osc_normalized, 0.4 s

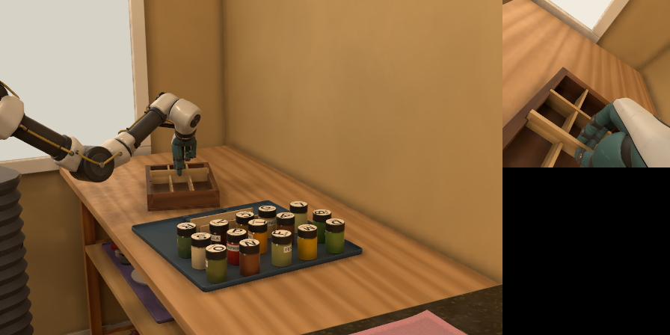R 648 -234 64, -1 3 -100, 68 73 2, 1, tips 15 39 124, 21 54 125, 4 54 125, -10 40 66, -21 39 60. Base. Camera -860 -1678 637, 76 59 -26, 61 -79 -1

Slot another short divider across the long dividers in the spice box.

[-0.010, -0.002, -0.016, 0.000, 0.000, 0.000, 0.99, 0.000, 0.000, 0.000, 0.000, 0.000, 0.000, 0.000, 0.000, 0.000, 0.000, 0.000, 0.000, 0.000, 0.000, 0.000, 0.000, 0.000, 0.000]
